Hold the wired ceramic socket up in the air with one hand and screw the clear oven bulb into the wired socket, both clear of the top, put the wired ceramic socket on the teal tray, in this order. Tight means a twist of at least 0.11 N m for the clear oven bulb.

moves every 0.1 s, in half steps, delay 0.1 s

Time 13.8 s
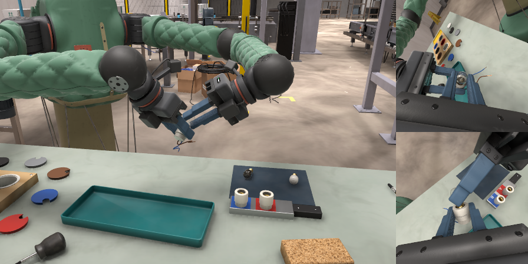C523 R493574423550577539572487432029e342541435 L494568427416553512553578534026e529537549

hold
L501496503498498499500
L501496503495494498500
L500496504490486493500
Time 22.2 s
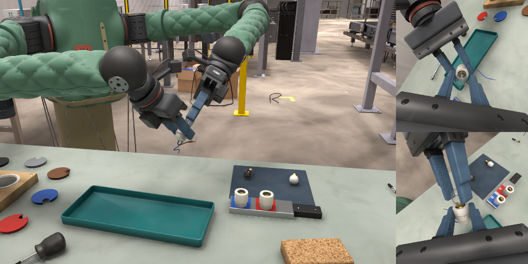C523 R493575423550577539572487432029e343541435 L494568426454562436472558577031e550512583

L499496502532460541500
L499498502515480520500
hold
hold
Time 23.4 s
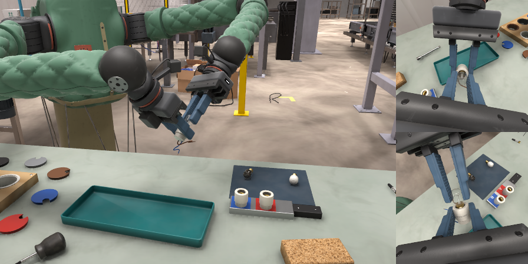C523 R493574423550577539572487432029e342541435 L494568426454562437440530574021e549506582

L498498504448568430500
L499498502448568430500e503566488
L497496501448568430500
L497496501447566432500
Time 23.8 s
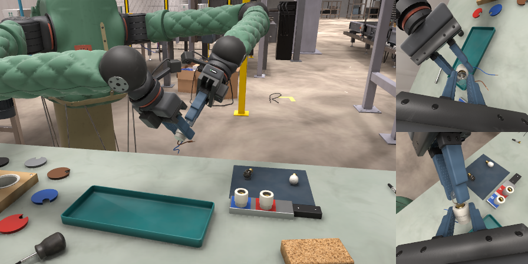C523 R493575423550577539572487432029e342541435 L494568426454562437502572570021e551516583

L497496501446568431500
L499496502447568432500
L499496502446568431500e497554488
L499496502447566432500
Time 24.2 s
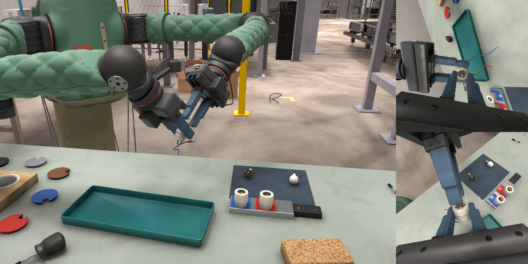C523 R493574423550578538572487432029e342541435 L494568426454563437565572525021e552526584

L497496503447568432500
L497498503447568432500
L497496501447568429500
L497496501447566432500
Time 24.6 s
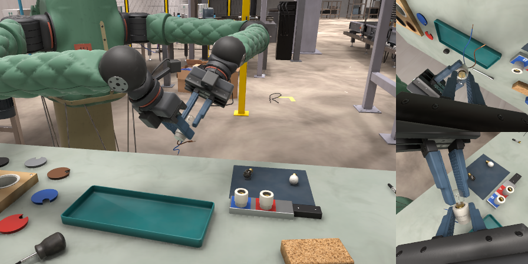C523 R493574423550577539572487432029e342541435 L494568426454562437589530465021e552533584

L497496501446568429500
L497496503448568430500e491534485
L497494503447568432500
L497496503447568432500
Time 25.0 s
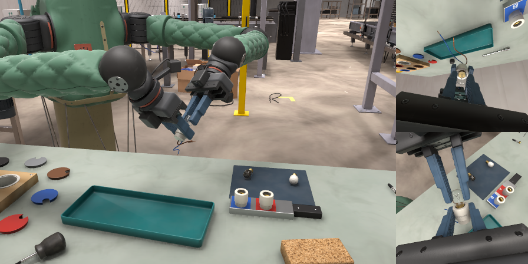C523 R493574423550577539572487432029e342541435 L494568426454562437561470427021e552539584

L497494501447568432500
L497496503447568432500e491526487
L497496503447566432500
L497496503447566432500
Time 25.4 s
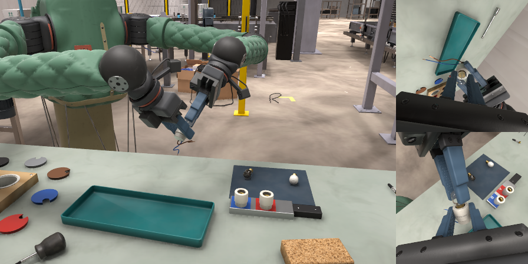C523 R493574423550578539573487432029e342541435 L494568426453562437497428431021e551544583

L497496503447568432500
L497496503447570429500
L497496503447568432500
L497496503464546453500
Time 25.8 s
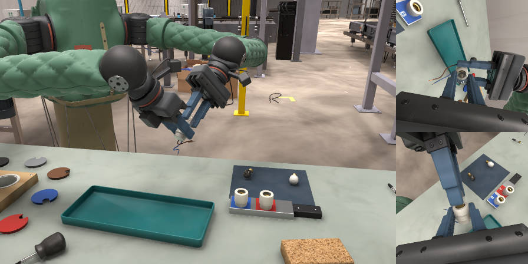C523 R493574423550578539572487432029e343541435 L494568426454562437435428476021e551548583

L497496503485520480500
hold
L497496503
L497496503499500502510
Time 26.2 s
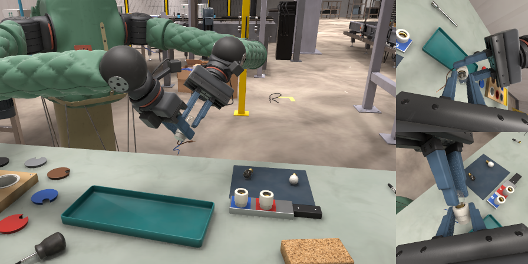C523 R493575423550577539572487432029e343541435 L494568426454562437419442502021e550550583

hold
hold
hold
L499496502502498501500
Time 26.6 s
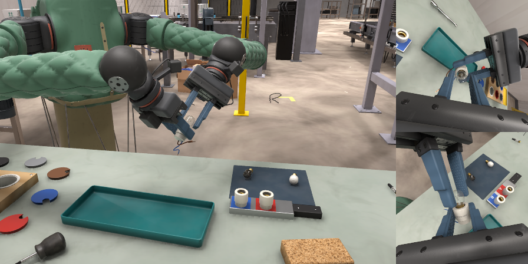C523 R493575423550577539572487432029e343541435 L494568426453562437419441503031e550550583

L499496502517478521500
L499496502536452547500e495492487
L498496504547436565500
L498496504550432569500
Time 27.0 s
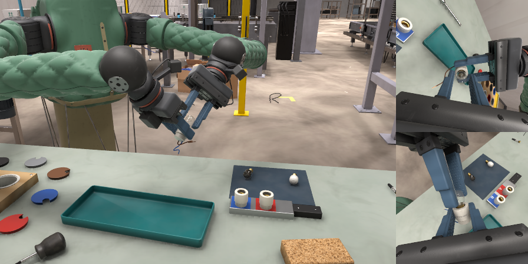C523 R493575423550577539572487432029e343541435 L494568426454562437430431483031e550549583

L498498504550434569500
L499496502551434567500e495488487
L499496502552432570500
L499494502551434567500
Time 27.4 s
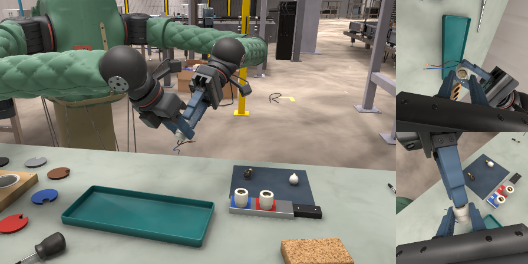C523 R493575423550577539572487432029e343541435 L494568426453562437489425435031e551545583

L499498502551434567500
L501496503551434567500e495484487
L499496502550432569500
L498496504549434566500
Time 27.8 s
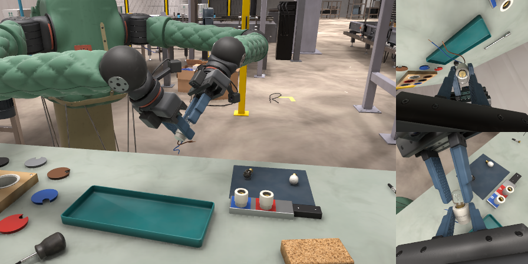C523 R493575423550577539572487432029e343541435 L494568426453562437554463424031e552540583

L498496504551434567500
L501498503552432570500
L499496502551432567500
L499496502551432567500e494474484
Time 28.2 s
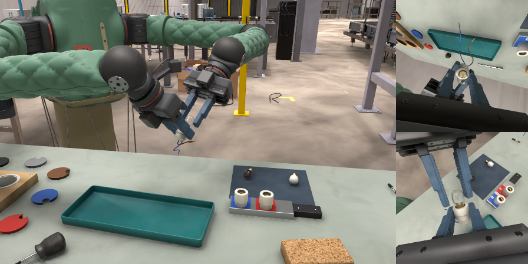C523 R493575423550577539572487432029e343541435 L494568426454562436588522457031e552535584

L498496504551434567500
L498496504551434567500
L498496504551434567500
L499496502551434567500
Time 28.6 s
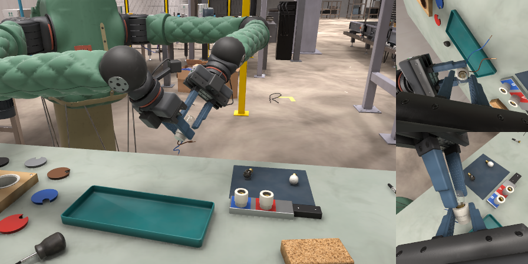C523 R493574423550577539572487432029e343542435 L494568426454562437571568515031e552527584

L499496502549434566500e490476482
L499496502552432570500
L499496502551432567500
L498498504553432568500
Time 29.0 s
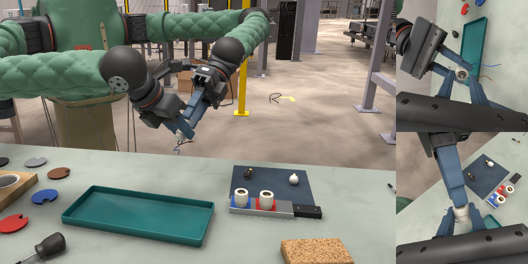C523 R493574423550577539572487432029e343541435 L494568426454562437515576563031e551519583

L498496504551434567500e485464480
L499496502549436566500
L499496502538450551500
L498496504521472527500
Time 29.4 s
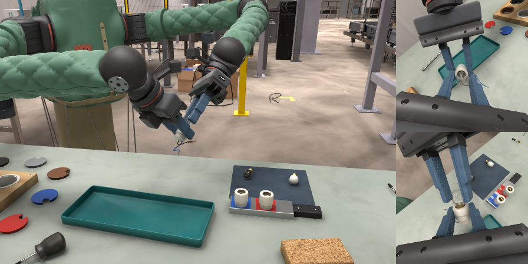C523 R493575423550577539572487432029e343541435 L494568426454562437449540576031e549509582

L498496504508490510500
hold
L499496502500500500500
L501496503498500499481
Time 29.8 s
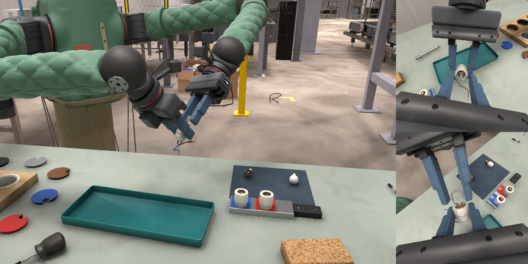C523 R493575423550577539572487432029e343541435 L494568426453562437435525572031e548506582

hold
L499496502500500500500
hold
L497498503499502497500
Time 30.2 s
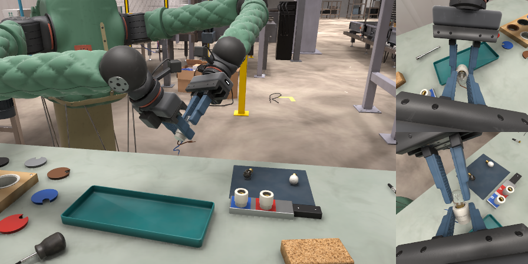C523 R493575423550577539572487432029e343541435 L494568426454562437435525572021e549506582

L498498504484522477500
L498498504463548450500
L498498504450564436500
L499498502448568430500
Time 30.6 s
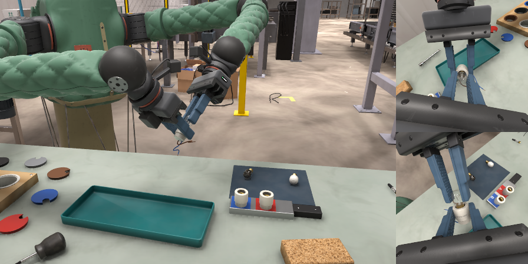C523 R493574423550577539572487432029e342542435 L494568426454562437453543577021e549509582

L499498502448568430500
L497496501447566432500
L497498503446568431500
L497496503446568431500
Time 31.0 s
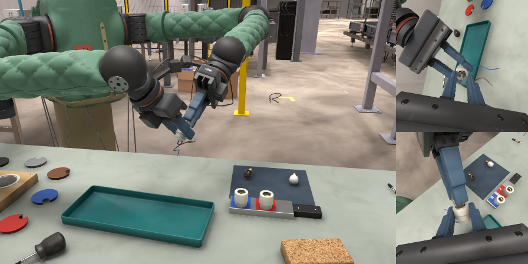C523 R493575423550578538572487432029e343541435 L494568426454562437520577561021e551520583

L497496501447568432500
L497496501447568432500e495550487
L497498501447568432500
L497496503447566432500
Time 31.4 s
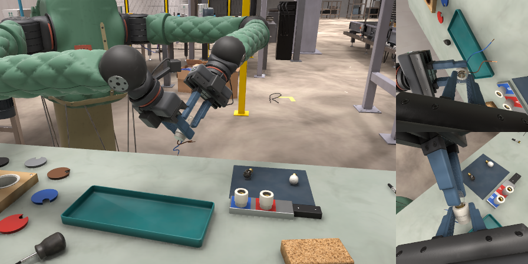C523 R493574423550578538572487432029e342541435 L494568426454562437576565508021e552529584

L497496501447568432500
L497496501447568432500
L497496501447568432500
L497496503447568432500e491534485
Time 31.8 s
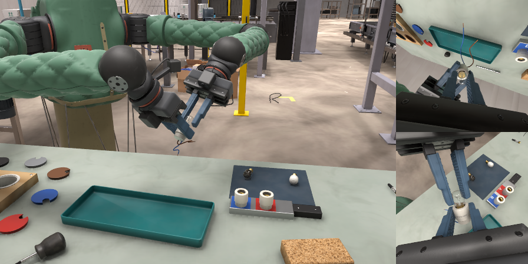C523 R493574423550577539572487432029e342541435 L494568426454562437586514451021e552536584

L497496503446568429500
L497496503447566432500
L497494503447568429500
L497496503447568429500
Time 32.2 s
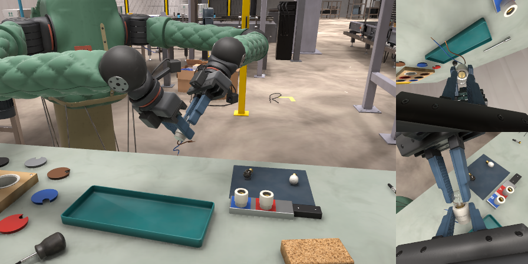C523 R493574423550577539573487433029e342542435 L494568426454562437546456423021e552541583

L497496503447568432500
L495496502447568432500
L495496502447568432500e489528486
L495496502446570429500
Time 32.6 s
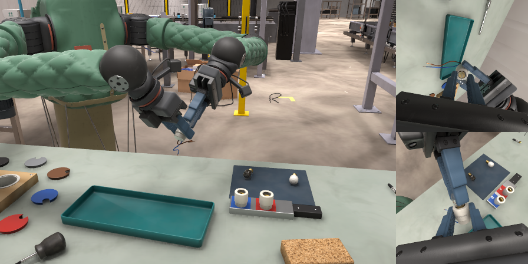C523 R493574423550578538573487432029e343542435 L494568426454562437479423440021e551546583

L495496502447568432500
L496498505451566434500
L497496503464548453500
L497496503483522479500
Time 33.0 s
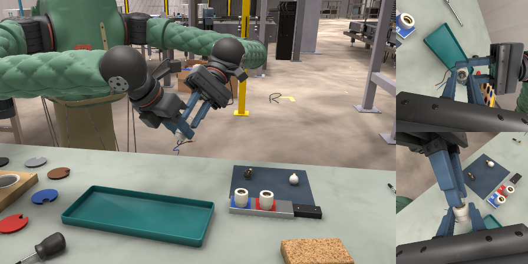C523 R493575423550578539572487432029e343541435 L494568426454562436424435492021e550550583

hold
hold
hold
L497496503500500500510
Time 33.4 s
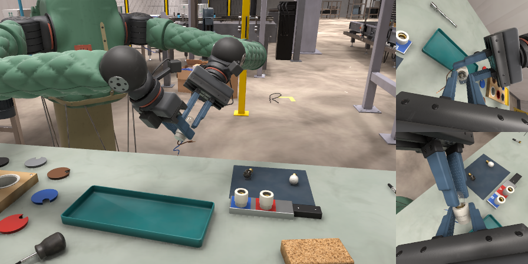C523 R493575423550578539572487432029e343541435 L494568426454562436418443504021e550551583

hold
hold
hold
L498496504508490512500
